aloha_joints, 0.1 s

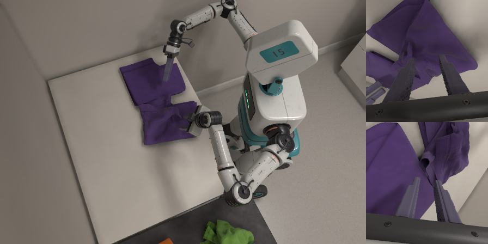R joints 105 67 -99 101 -54 58 -134, 510 -201 904, 25 66 -71, 25 66 71, 28. L joints 104 46 -83 124 -90 72 -121, 437 63 922, 37 -39 -85, 43 88 -21, 47. Torso joints 210. Base. Camera 560 737 2243, -8 -45 -89, -100 6 6
[1.808, 0.804, -1.445, 2.167, -1.579, 1.253, -2.119, 0.37, 1.833, 1.173, -1.734, 1.759, -0.944, 1.012, -2.338, 0.22, 0.210, 0.000, 0.000, 0.000]

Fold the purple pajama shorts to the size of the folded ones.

[1.822, 0.835, -1.424, 2.089, -1.473, 1.313, -2.099, 0.41, 1.833, 1.172, -1.734, 1.759, -0.945, 1.012, -2.338, 0.22, 0.210, 0.000, 0.000, 0.000]
